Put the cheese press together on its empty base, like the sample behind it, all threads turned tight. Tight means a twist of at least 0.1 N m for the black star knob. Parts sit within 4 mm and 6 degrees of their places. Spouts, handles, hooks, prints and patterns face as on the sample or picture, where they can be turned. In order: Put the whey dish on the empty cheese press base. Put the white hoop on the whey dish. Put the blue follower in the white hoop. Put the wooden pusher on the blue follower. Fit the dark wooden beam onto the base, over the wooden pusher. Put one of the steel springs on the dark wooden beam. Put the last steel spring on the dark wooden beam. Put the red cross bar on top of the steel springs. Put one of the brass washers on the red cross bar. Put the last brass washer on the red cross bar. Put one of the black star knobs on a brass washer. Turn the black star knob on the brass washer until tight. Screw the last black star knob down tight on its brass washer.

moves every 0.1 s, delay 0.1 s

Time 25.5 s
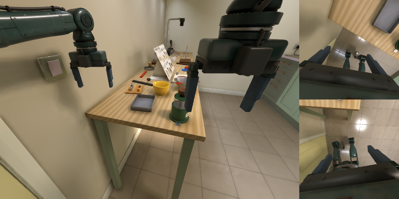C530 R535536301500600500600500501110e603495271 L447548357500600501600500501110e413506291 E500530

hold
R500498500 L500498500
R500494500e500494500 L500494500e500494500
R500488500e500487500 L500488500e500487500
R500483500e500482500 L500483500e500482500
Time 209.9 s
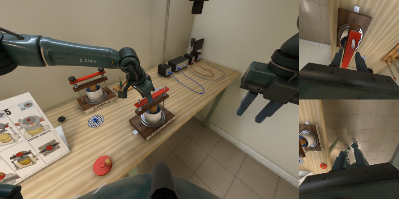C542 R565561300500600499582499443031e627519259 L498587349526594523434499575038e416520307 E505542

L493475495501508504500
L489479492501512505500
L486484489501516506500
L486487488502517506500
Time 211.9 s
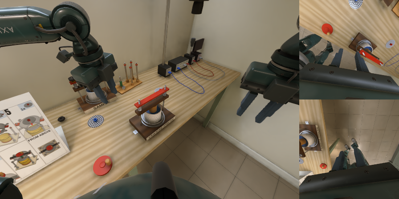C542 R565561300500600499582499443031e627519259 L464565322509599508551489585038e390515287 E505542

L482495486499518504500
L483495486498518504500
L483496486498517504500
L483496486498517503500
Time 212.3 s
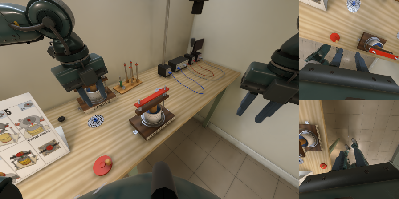C542 R565561300500600499582499443031e627519259 L457563316504600504573494568038e385517283 E505542

L482496486498518503500
L483496487498517503500
L486496489498514502500
L493498493499508501500
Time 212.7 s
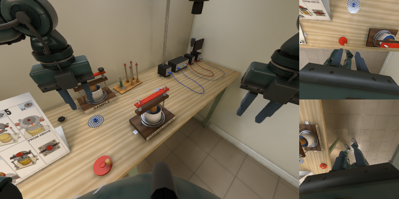C542 R565561300500600499582499443031e627519259 L449561310501600501588499547038e381519278 E505542

L498500498
hold
hold
L500500500
B497503504
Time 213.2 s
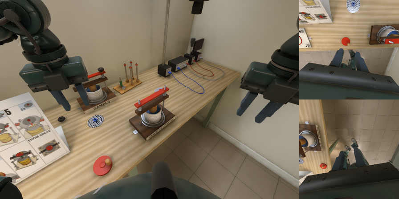C542 R565561300500600499582499443031e627519259 L448561309500600500590500543038e381520277 E505542

B492508512
B485513522
B479517530
B475522537
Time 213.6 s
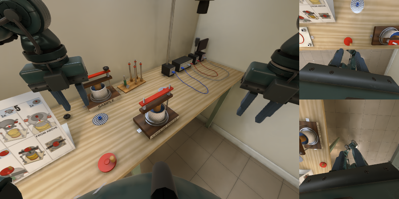C543 R565561300500600499582499443031e625519259 L448561309500600500590500543038e378519274 E505542

B471526543
B466529549
B463531554
B461532557
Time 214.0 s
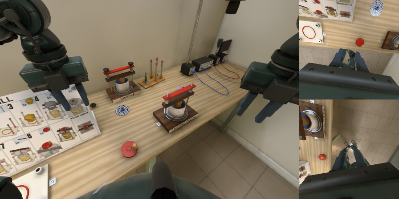C543 R565561300500600499582499443031e624519259 L448561309500600500590500543038e377520272 E505542

B460533558
B459533559
B460533558
B462531555
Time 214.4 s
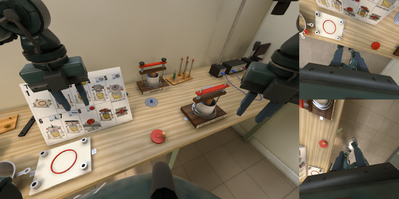C542 R565561300500600499582499443031e624519259 L448561309500600500590500543038e377520273 E505542

B465529551
B468527546
B473524541
B478520534
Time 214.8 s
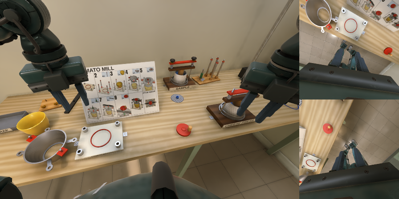C542 R565561300500600499582499443031e625519259 L448561309500600500590499543038e379520274 E505542

B483515526
B488510517
B494505509
B502503504
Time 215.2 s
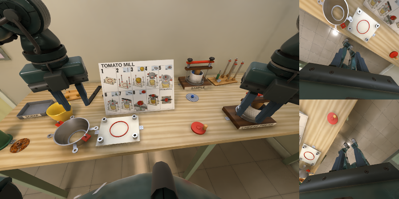C542 R565561300500600499582499443031e627519259 L448561309500600501590499543038e381520277 E505542

B512506505
B523512511
B534519517
B542524522
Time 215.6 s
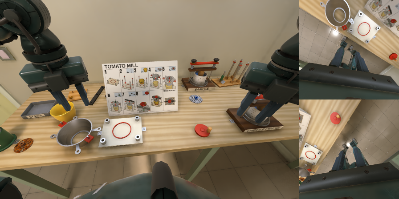C542 R565561300500600500582500443031e625520263 L448561309500600501590500543038e379520279 E505542

B548527525
B552529527
B554531528
B553530527
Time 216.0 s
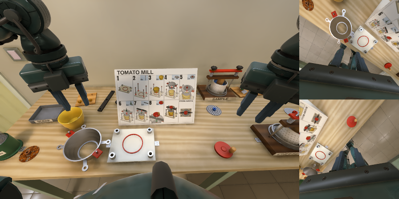C542 R565561300500600499582500443031e624519263 L448561309500600500590500543038e378520279 E505542

B549527525
B543524523
B535520519
B525514513
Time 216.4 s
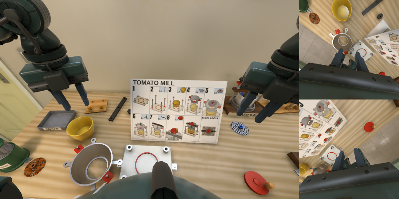C543 R565561299500600499582499443031e625519261 L448561309500600500590500543038e379520278 E505542

B514508507
hold
hold
hold
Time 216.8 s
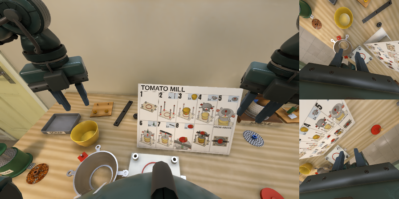C543 R565561300500600499582499443031e627519258 L448561309500600500590500543038e381520277 E505542

hold
hold
hold
hold
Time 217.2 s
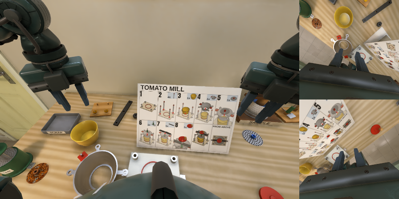C542 R565561300500600499582499443031e627519259 L448561309500600500590500543038e381520277 E505542

L498507508
L496515517
L494522526500501500500
L493527532
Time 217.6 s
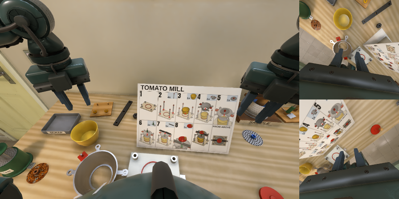C542 R565561300500600499582499443031e627519259 L447565314500600500590500543038e381522279 E505542

L492531536500501500500
L491533538500501500500
L491533539e508508513
L491533539501501500500e511506515
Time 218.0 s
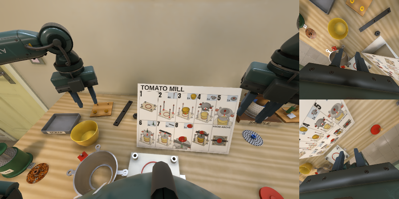C542 R565561300500600499582499443031e627519259 L443579330500600499591500542038e384527285 E505542

L491533539501502500500
L491533539
L492533540500501500500
L492533540
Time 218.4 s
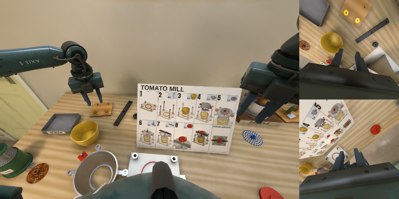C542 R565561300500600499582499443031e627519259 L439593347500600500592500540038e390532293 E505542

L492534539501501500500
L492534537
L493533532501501500500
L495532525
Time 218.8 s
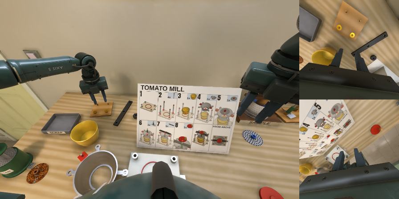C542 R565561300500600499582499443031e627519259 L435608363500600499592500539038e399539301 E505542

L497526514501501500500
L499519505
L500510501
hold
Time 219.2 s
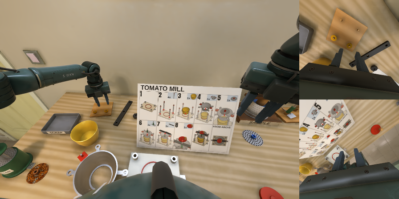C542 R565561300500600499582499443031e627519259 L434619369500600500593500538038e403544303 E505542

hold
hold
hold
hold
L500509500
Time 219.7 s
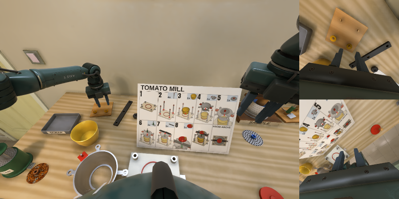C542 R565561300500600499582499443031e627519259 L434619369500600500593500538038e402544303 E505542

L500518501
L501523501
L501524500500500501500
L500520500
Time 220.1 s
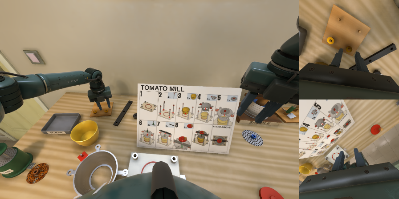C542 R565561300500600499582499443031e627519259 L434628369500600500593500538038e405548304 E505542

L500514500
L500508500
hold
hold
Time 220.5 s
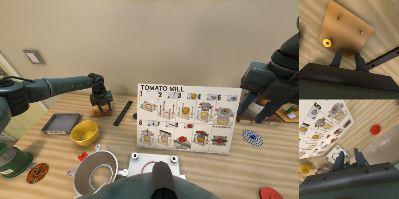C542 R565561300500600499582499443031e627519259 L434632369499600500593500538038e406551304 E505542

hold
L500499500500500500481
hold
hold
L499500501
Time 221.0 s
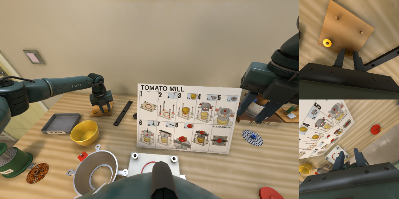C542 R565561300500600499582499443031e627519259 L434632369499600500593500538022e406551304 E505542

hold
L500500500
hold
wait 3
L500491500
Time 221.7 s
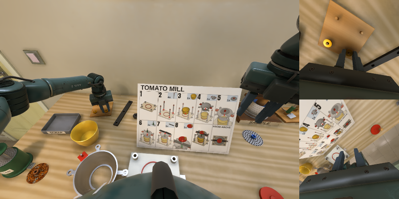C542 R565561300500600499582499443031e627519259 L434632369499600500593500538021e406551304 E505542

L500481500e495487498
L500476500e495484499
L501475497
L503472488
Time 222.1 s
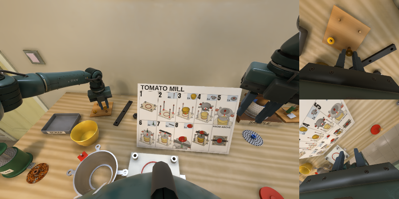C542 R565561300500600499582499443031e626519259 L434622369499600500593501538021e403544304 E505542

L505469478
L507467470
L508465466499500499500
L508465466
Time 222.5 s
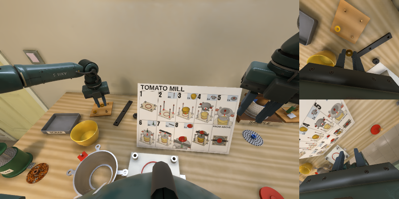C542 R565561300500600499582499443031e627519259 L437608357500600500593500538021e394537297 E505542

L508466466
L508466465499501500500
L508465465
L508465465
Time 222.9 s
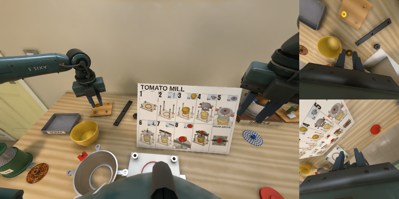C542 R565561300500600499582499443031e627519259 L440593341500600500593500537021e387531289 E505542

L508465466e490485485
L508466466
L509466465499501500500
L508465465
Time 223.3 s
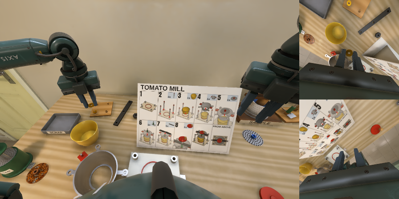C542 R565561300500600499582499443031e627519259 L444577326500600500593500536021e382525283 E505542

L508465466
L507469469
L507473474
L505480480
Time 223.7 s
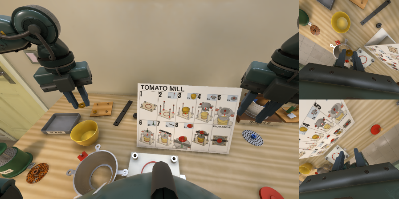C542 R565561300500600499582499443031e627519259 L447564312500600500593500536021e381521279 E505542

L503487487
L502493494500501499500
L501498498
L500500500499500500500
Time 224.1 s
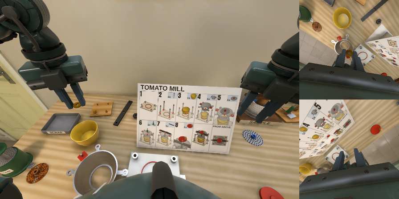C542 R565561300500600499582499443031e627519259 L448560309500600500594499535021e381520278 E505542

L500500500
hold
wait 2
B499502504
B496507515
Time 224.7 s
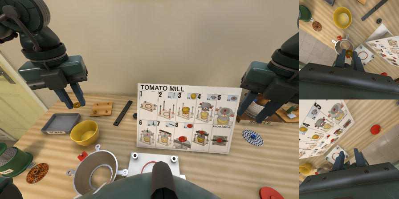C542 R565561300500600499582499443031e626519259 L448560309500600499594500535021e380520277 E505542

B492513531
B489520547
B486525558
B484529565
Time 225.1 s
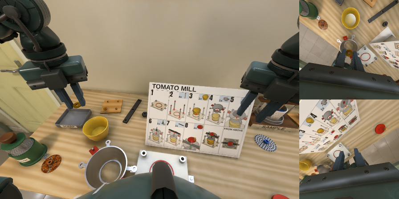C542 R565561300500600499582500443031e624519261 L448560309500600499594500535021e377520274 E505542

B484529567
B484528565
B486525557
B489520547
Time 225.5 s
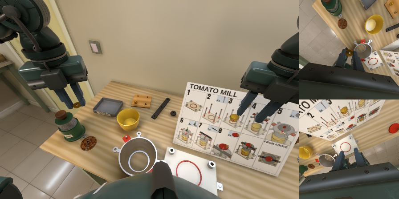C542 R565561300500600499582499443031e625519261 L448560309500600499594500535021e379520275 E505542

B492514533
B496507517
B500503509
B503506516
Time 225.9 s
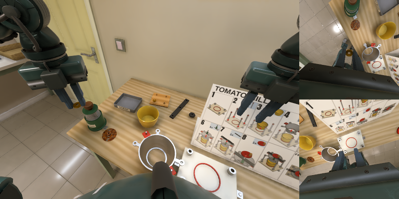C542 R565560300501600499582499443031e627519259 L448560309500600500594500535021e381520278 E505542

B505513532
B506519548
B507523559
B508526566
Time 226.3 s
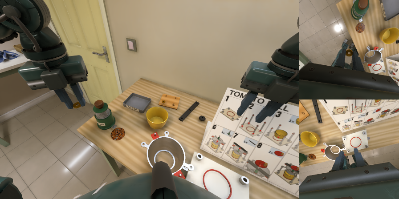C542 R565561300500600499582499443031e624519262 L448560309500600499594500535021e378520275 E505542

B509527568
B508525564
B507522556
B506518545
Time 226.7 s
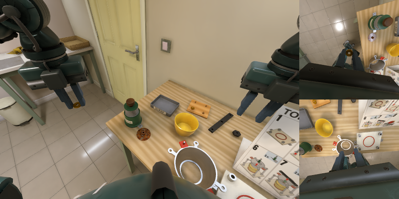C543 R565561299500600499582499443031e625519261 L448560308500600499594500535021e379520276 E505542

B504512531
B502505514
hold
hold
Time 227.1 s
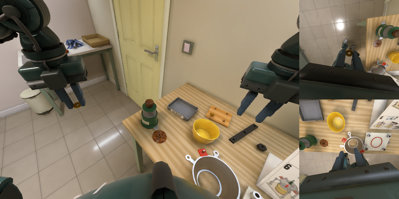C542 R565560300501600499582499443031e627519258 L448560309500600499594500535021e381520278 E505542

hold
hold
R502506507500500500506
R507513515
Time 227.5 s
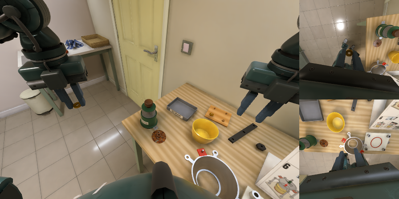C542 R565561300500600499582499443031e627520259 L448560309500600499594500535021e381520278 E505542

R511519524
R512523530
R513527534500499500500
R514529536
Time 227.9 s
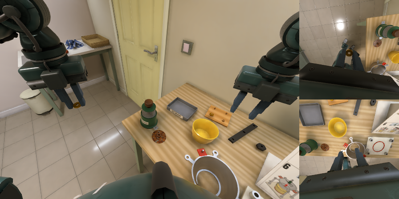C542 R570570311500600499583499444037e626524263 L448560309500600499594500535021e381520278 E505542

R515529536e496508512
R515529536e494505513
R515529536501499500500
R515529537
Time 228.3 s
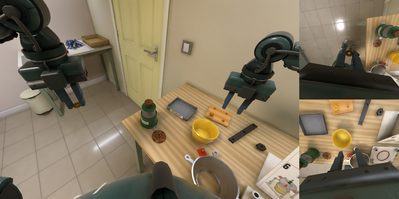C542 R576583327500600498583499444037e623527269 L448560309500600499594500535021e381520278 E505542

R515530537
R514530537501500500500
R514529537
R515529537
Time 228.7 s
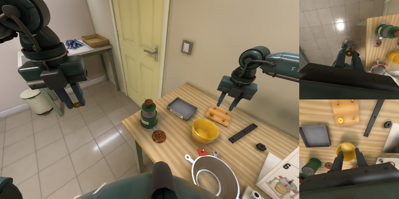C542 R583596343500600499583499445037e617533279 L448560309500600499594500535021e381520278 E505542

R515530536
R514531535501499500500
R511530529
R508529522
